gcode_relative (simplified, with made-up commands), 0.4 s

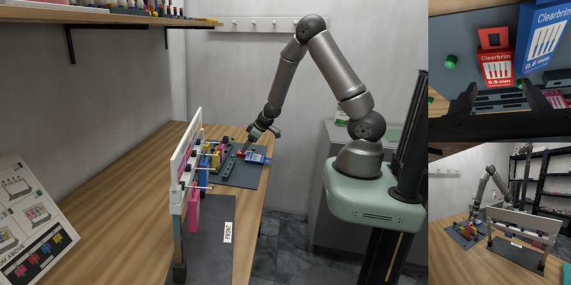R 476 -212 52, 49 -2 -87, 5 100 0, 72. Base. Camera 306 994 573, 24 -89 -38, -96 -26 1

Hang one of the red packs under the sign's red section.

G91 G1 X15.2 Y-0.3 Z-27.0 A0.3 B0.0 C0.0 S49.0
